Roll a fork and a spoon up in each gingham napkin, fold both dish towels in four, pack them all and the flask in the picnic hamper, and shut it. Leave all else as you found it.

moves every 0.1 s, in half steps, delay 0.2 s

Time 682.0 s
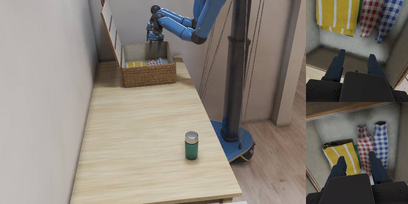C531 R484683778480598498597520509051e569649757 L489682721479598499597521509050e560642670

B501504500
B503516501
R500498497 B505531501
B507543502
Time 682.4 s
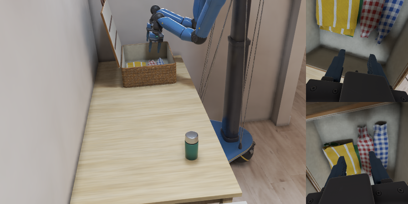C531 R484683778480598498598520509051e569649757 L489683720479598499597521509050e560642670

B508549502
B508547502
B506538502
B504523501
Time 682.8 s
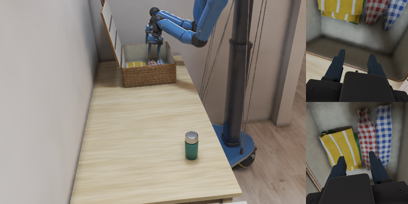C531 R482683760480598498597520509051e567649740 L487683703479598498597521510050e559642652

hold
hold
hold
hold
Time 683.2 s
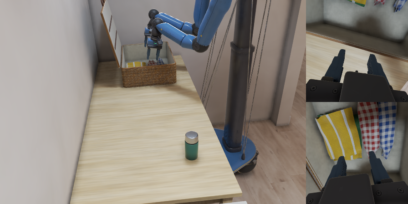C531 R481682746480598499597520510051e566649728 L486683689479598500597520510050e558642640

hold
hold
hold
hold
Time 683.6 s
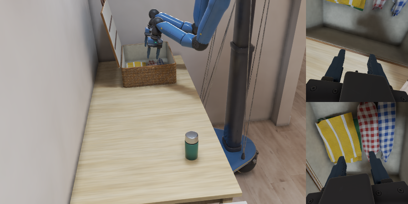C531 R481683749480598498597520510051e566649729 L486683691479598499597521510050e558642641

hold
hold
R507498507 L501498475500500500540 B500500500
R514496509 L502498443500500500540
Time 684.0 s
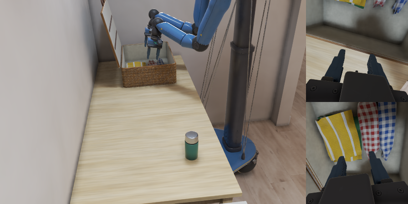C531 R481683748480598498597520510051e566649728 L486683691479598499597521510050e558642641

R521496514 L505498417500500497540
R525496521 L507496401500502497540
R526498528 L507496398499502499540
R526498531500502497500 L507498398499500499527
